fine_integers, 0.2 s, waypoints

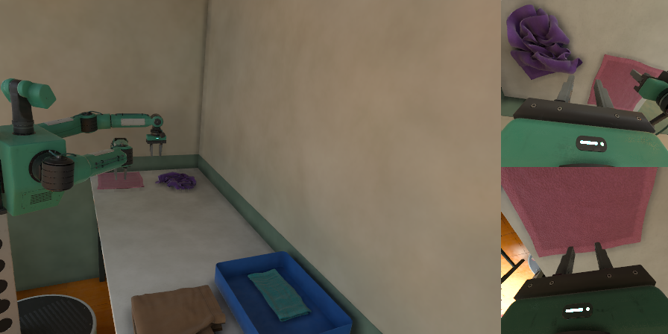R 619 238 60, 0 0 -100, 89 -46 0, 40. L 803 152 200, 0 0 -100, -92 39 0, 40. Base. Camera -458 -1585 889, 74 59 -32, 65 -76 11
61921,23798,6045,-26810,-16340,-18,4014,80305,15158,19996,17269,-26176,6,4014,0,0,0

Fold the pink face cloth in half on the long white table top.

61921,23798,5845,-26763,-16382,-29,4014,80233,15161,19942,17342,-26097,-18,4014,-1,59,5
